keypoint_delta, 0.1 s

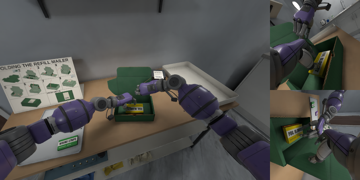R 40 428 473, -26 63 74, -94 0 -33, 34, tips 16 13 124, 15 79 125, 6 43 74, -10 40 66. L -18 514 426, 36 89 26, -73 45 -52, 14, tips 15 -27 124, 15 -67 125, 7 -43 75, -10 -40 66. Base. Head 0 42. Camera 579, 0 67 74, 100 0 0

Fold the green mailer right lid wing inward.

R492499528477502495491502491t499506500i500500500m500500500r500500500 L500512498481511485515491510t499524501i500500500m500500499r500500500 B500500500
